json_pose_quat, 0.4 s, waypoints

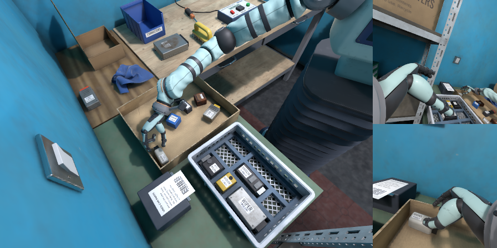R 586 -495 968, 46 43 -78, 84 -50 21, 22, tips 13 16 105, 12 64 105, 5 36 62. L 489 73 1205, -17 -92 -37, -95 25 -18, 81, tips 13 10 103, 18 -89 104, 3 -89 105. Base. Camera 740 -234 1525, -42 -33 -84, -52 85 -7
{"right": {"position": [0.586, -0.495, 0.968], "rotation": [0.068, -0.803, -0.493, -0.328], "gripper": 0.022, "thumb": [0.013, 0.016, 0.105], "index": [0.012, 0.064, 0.105], "middle": [0.005, 0.036, 0.062]}, "left": {"position": [0.489, 0.073, 1.205], "rotation": [0.395, 0.465, -0.684, 0.401], "gripper": 0.081, "thumb": [0.013, 0.010, 0.103], "index": [0.018, -0.089, 0.104], "middle": [0.003, -0.089, 0.105]}, "base": [0.000, 0.000, 0.000]}

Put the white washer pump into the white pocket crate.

{"right": {"position": [0.574, -0.514, 0.964], "rotation": [0.054, -0.768, -0.527, -0.359], "gripper": 0.016, "thumb": [0.013, 0.020, 0.104], "index": [0.013, 0.059, 0.105], "middle": [0.005, 0.036, 0.063]}, "left": {"position": [0.488, 0.073, 1.205], "rotation": [0.396, 0.465, -0.683, 0.400]}}
